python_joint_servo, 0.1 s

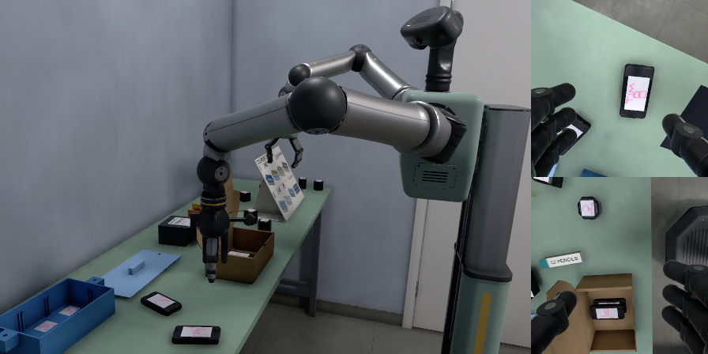R joints 135 37 -130 108 -67 26 -24, 529 -234 317, 6 1 -100, -100 2 -6, 76, tips 0 -48 145, 23 46 147, 0 46 147, -23 46 147. L joints 112 53 -126 94 -70 12 58, 543 376 173, 0 -1 -100, -31 95 -1, 77, tips 0 48 145, 23 -46 147, 0 -46 147, -23 -46 147. Torso joints 785. Base. Camera 177 1245 616, 26 -94 -23, -96 -28 3
right.servo_j([2.350, 0.645, -2.276, 1.891, -1.172, 0.457, -0.411])
right.gripper.move(0.076)
right.move_thumb(0.000, -0.048, 0.145)
right.move_index(0.023, 0.046, 0.147)
right.move_middle(0.000, 0.046, 0.147)
right.move_ring(-0.023, 0.046, 0.147)
left.servo_j([1.950, 0.916, -2.198, 1.645, -1.224, 0.202, 1.011])
left.gripper.move(0.077)
left.move_thumb(0.000, 0.048, 0.145)
left.move_index(0.023, -0.046, 0.147)
left.move_middle(0.000, -0.046, 0.147)
left.move_ring(-0.023, -0.046, 0.147)
torso.move(0.785)
base.move(0.000, 0.000, 0.000)

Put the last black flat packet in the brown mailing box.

right.gripper.move(0.077)
right.move_thumb(0.000, -0.049, 0.145)
right.move_middle(0.000, 0.047, 0.147)
right.move_ring(-0.023, 0.047, 0.147)
left.servo_j([1.910, 0.962, -2.223, 1.593, -1.188, 0.178, 0.921])
left.gripper.move(0.078)
left.move_index(0.023, -0.047, 0.147)
left.move_middle(0.000, -0.047, 0.147)
left.move_ring(-0.023, -0.047, 0.147)
